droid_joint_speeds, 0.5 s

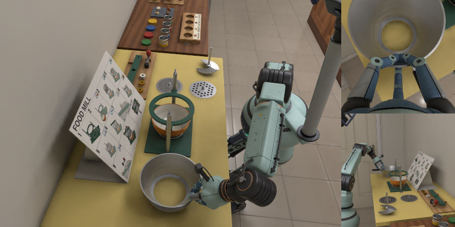R joints -55 48 51 -46 87 -128, 471 413 80, 40 -46 -79, -92 -26 -31, 0, tips 0 -4 145, 5 4 146, -10 7 146. Torso joints 161. Base. Camera 682 814 882, -21 -67 -71, -97 26 4

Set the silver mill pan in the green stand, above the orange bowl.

[-0.01, -0.02, -0.05, 0.00, 0.06, -0.05, 0.70, 0.000, 0.016, -0.020, -0.016, -0.010, -0.030, 0.018, -0.010, -0.028, 0.000, 0.000, 0.000, 0.000]
